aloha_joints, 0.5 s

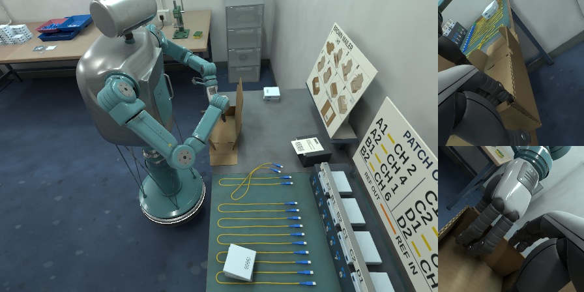R joints 43 19 -54 106 58 -61 -29, 412 57 868, 12 23 -97, 6 97 24, 81, tips 15 -1 124, 21 95 125, 4 96 125. L joints 30 48 -48 126 59 -59 -17, 351 107 831, 2 -7 -100, -29 95 -7, 26, tips 15 -27 125, 21 -67 126, 4 -70 125. Torso joints 292. Base. Camera 456 -878 1621, -7 68 -73, 100 2 -7
[0.519, 0.835, -0.846, 2.202, 1.031, -1.030, -0.297, 0.27, 0.015, -0.027, 0.125, 0.021, -0.067, 0.126, 0.004, -0.070, 0.125, 0.749, 0.333, -0.941, 1.852, 1.020, -1.064, -0.498, 0.85, 0.015, -0.001, 0.124, 0.021, 0.095, 0.125, 0.004, 0.096, 0.125, 0.292, 0.000, 0.000, 0.000]

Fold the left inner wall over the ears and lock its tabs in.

[0.523, 0.834, -0.845, 2.194, 1.037, -1.030, -0.302, 0.27, 0.015, -0.026, 0.125, 0.021, -0.067, 0.126, 0.004, -0.068, 0.125, 0.753, 0.326, -0.962, 1.823, 1.000, -1.089, -0.493, 0.69, 0.015, -0.002, 0.124, 0.021, 0.090, 0.125, 0.005, 0.083, 0.126, 0.291, 0.000, 0.000, 0.000]
